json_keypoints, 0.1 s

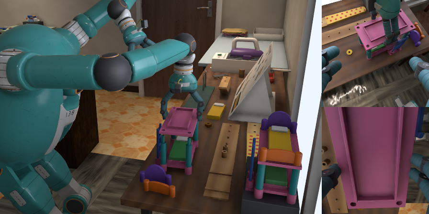R 544 -70 149, -1 0 -100, -100 8 1, 95, tips 0 -58 146, 12 55 147, -12 54 147. L 425 36 294, 56 -39 -73, -57 -82 0, 99, tips 0 59 146, 12 -58 146, -12 -58 147. Base. Camera 611 -1115 599, -12 92 -37, 99 13 -1
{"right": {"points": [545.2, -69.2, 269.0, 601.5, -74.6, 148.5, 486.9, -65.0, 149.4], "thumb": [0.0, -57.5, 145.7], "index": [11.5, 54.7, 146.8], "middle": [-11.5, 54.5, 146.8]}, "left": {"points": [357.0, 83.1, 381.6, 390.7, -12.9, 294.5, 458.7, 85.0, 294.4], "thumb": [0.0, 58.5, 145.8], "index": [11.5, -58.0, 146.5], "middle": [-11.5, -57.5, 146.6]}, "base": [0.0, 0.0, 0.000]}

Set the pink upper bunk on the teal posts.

{"right": {"points": [543.0, -68.3, 262.7, 593.0, -73.6, 142.8, 493.1, -65.9, 142.7], "thumb": [0.0, -11.5, 138.7], "index": [11.5, 17.7, 142.8], "middle": [-11.5, 17.5, 142.8]}, "left": {"points": [356.9, 82.9, 381.7, 390.5, -13.3, 294.6, 458.7, 85.0, 294.5], "thumb": [0.0, 58.8, 145.8], "index": [11.5, -57.9, 147.0], "middle": [-11.5, -57.9, 146.5]}, "base": [0.1, 0.0, 0.000]}
